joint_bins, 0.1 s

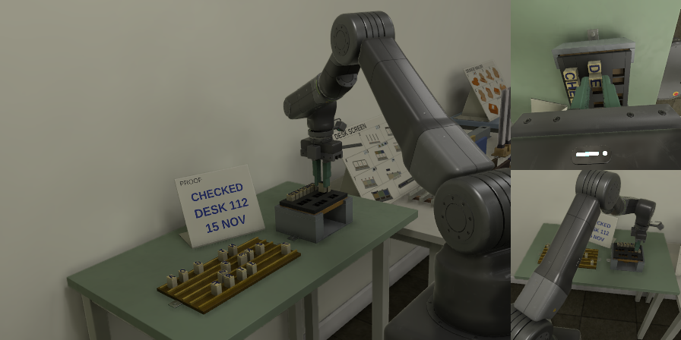R joints 26 62 51 0 67 64, 631 -353 122, 0 0 -100, -100 0 0, 19. Torso joints 504. Base. Camera -202 784 609, 66 -69 -30, -73 -68 -6

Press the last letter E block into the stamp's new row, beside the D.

128 129 128 128 127 128 0 128 128 128 128
